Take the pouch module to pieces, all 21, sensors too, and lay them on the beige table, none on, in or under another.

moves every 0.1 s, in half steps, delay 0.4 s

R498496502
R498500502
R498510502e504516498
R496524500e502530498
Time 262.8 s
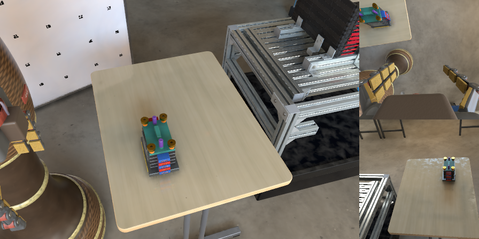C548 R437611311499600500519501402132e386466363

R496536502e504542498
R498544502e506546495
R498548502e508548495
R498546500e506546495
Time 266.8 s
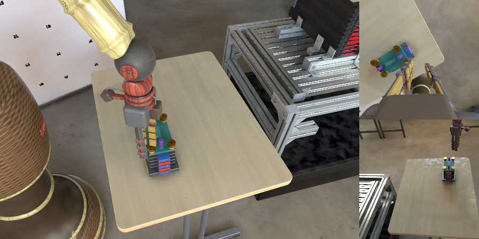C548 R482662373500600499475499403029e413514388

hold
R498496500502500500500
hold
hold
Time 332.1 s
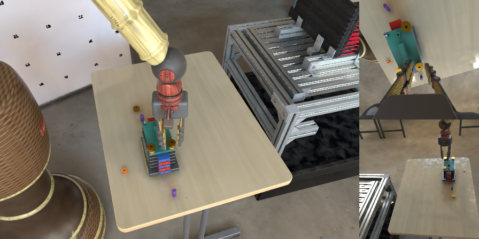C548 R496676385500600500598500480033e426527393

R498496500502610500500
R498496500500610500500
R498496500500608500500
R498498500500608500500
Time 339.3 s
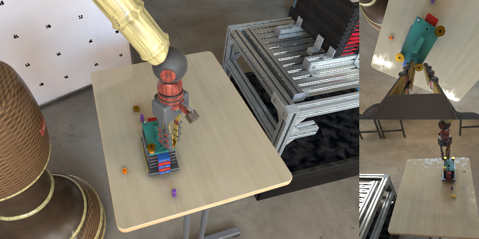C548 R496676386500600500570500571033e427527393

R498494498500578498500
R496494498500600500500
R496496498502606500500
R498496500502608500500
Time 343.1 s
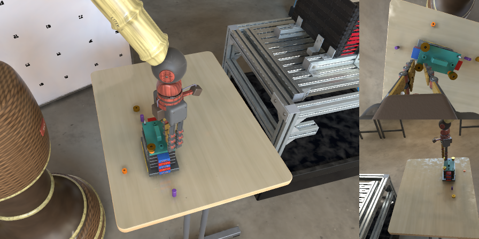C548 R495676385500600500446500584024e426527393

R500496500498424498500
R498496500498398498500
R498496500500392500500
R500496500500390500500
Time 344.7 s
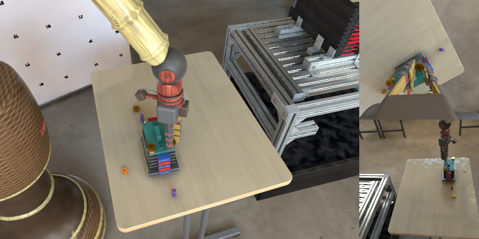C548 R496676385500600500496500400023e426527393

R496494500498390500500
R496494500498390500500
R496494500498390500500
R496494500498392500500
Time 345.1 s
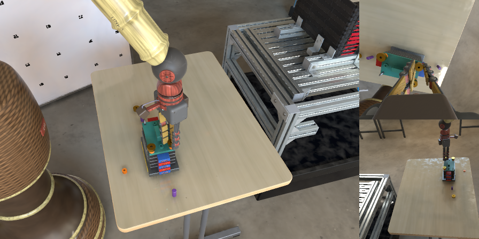C548 R496676385500600500570500429023e426527393

R496494498498392500500
R496492498498390500500
R496492498498392500500
R496492498498424500500
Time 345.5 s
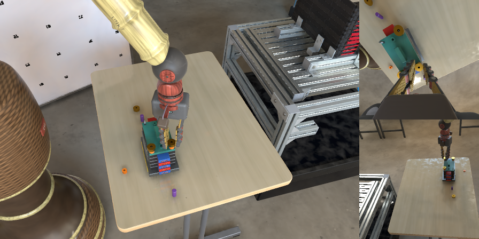C548 R496676385500600500600500493023e426527393

R496492498500468500500
R496492498500492500500
hold
R498496500
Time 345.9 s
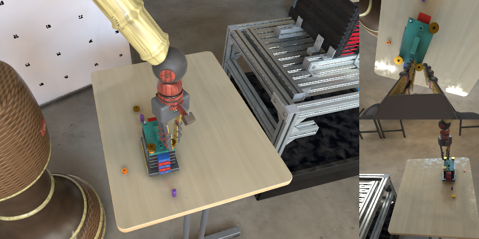C548 R496676386500600500573500568023e426527393

hold
hold
hold
hold
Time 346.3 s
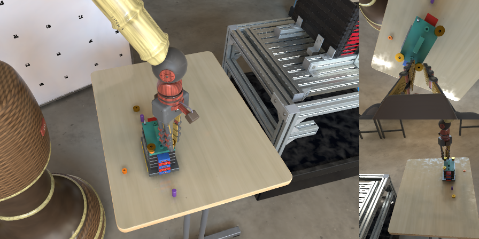C548 R496676386500600500570500571023e426527393

R498496500500500500510
hold
hold
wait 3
R498496500500524500500
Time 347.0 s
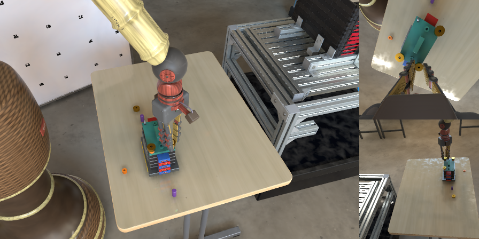C548 R496676386500600500570500571025e426527393

R496494498500566500500
R496494498500596500500
R498496498500606500500
R498498500500608500500
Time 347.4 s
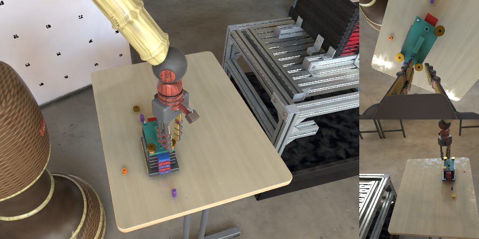C548 R496676386500600500572500569033e426527393

R498498500500608500500
R498496500500608500500
R498496500500610500500
R498496500502610500500
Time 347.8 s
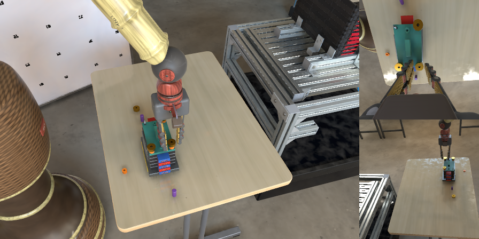C548 R496676385500600500600500506033e426527393

R498498502502608498500
R498498500500608500500
R496496500500608500500
R498496500500610500500
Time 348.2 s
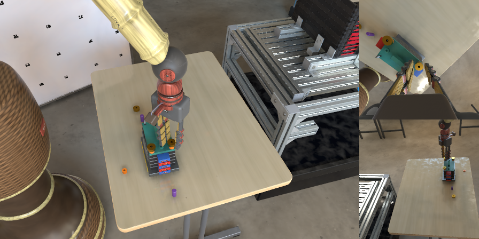C548 R496676385500600500572500431033e426527393

R498496500502610500500
R498498500502608500500
R498498500500608500500
R498498500500608500500
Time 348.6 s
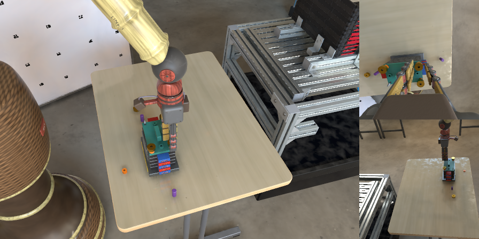C548 R496676385500600500510500400033e426527393

R498496502500608498500
R498496500500610498500
R498496500502610500500
R498498500502608500500
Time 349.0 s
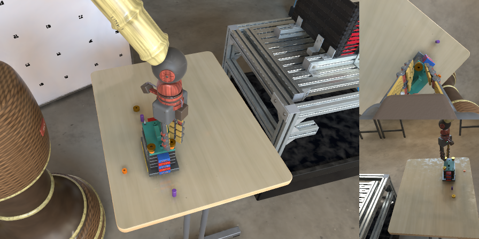C548 R496676385500600500427500432033e426527393

R498498500502608500500
R498496502500608500500
R498496500500610500500
R498496500500588498500
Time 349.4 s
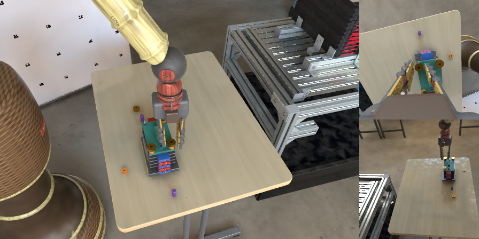C548 R496676385500600500400500508033e426527393

R498498500500546498500
hold
hold
hold
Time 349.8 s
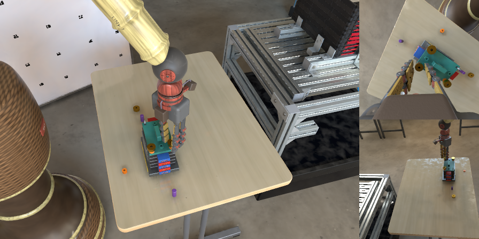C548 R496676385500600500436500577033e426527393

R498496500500500500486
hold
hold
hold
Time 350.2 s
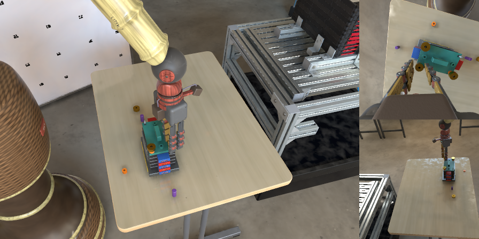C548 R496676385500600500446500584033e426527393

hold
hold
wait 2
R498496498500478500493
R498496498500436500504
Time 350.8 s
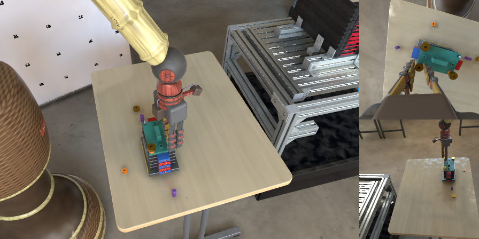C548 R496676385500600500446500584024e426527393

R498494498498404500500
R498494498498392500500
R498494498500390500500
R498494498500390500500
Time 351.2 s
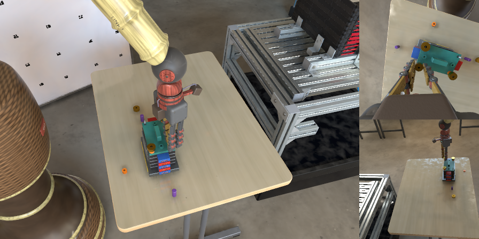C548 R496676385500600500436500577023e426527393

R498494498498390500500
R498494500498388500500
R498494500498388500500
R498494500500390500500
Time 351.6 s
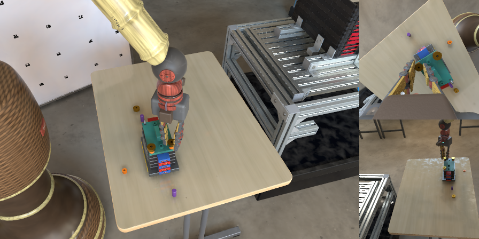C548 R496676385500600500400500508023e426527393

R498494500500392500500
R498494500498392500500
R498494500498390500500
R498494500498390500500
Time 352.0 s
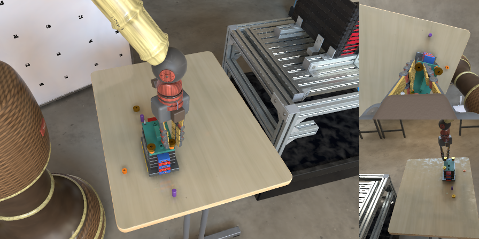C548 R496676385500600500427500432023e426527393

R498492500498392500500
R498492500498392500500
R498492500500390500500
R496492500500390500500
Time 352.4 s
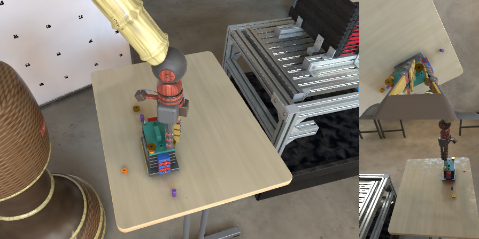C548 R496676385500600500500500400023e426527393

R496492500498392500500
R496492500498392500500
R496492500498390500500
R496492500500390500500
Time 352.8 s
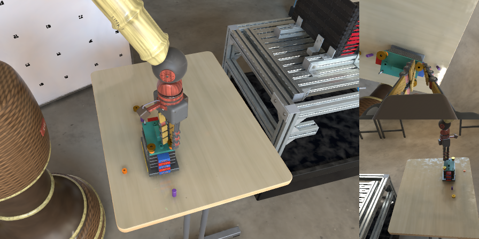C548 R496676385500600500573500432023e426527393

R496492500500390500500
R496492500498392500500
R496492500498412500500
R496496500500454500500
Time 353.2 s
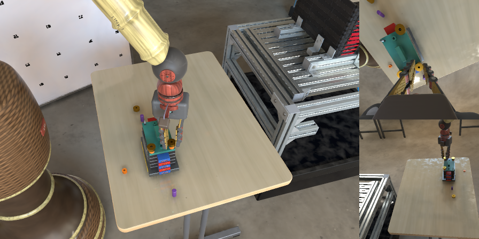C548 R496676385500600500600500507023e426527393

hold
hold
R498484500
R500468496500504500500
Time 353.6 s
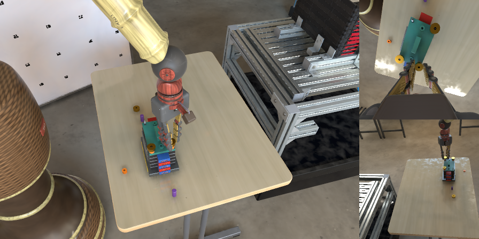C548 R496675385500600500572500569023e426526393

R512454479500518500500
R528452459500536500500
R549468436500548500500
R562492421500556500500
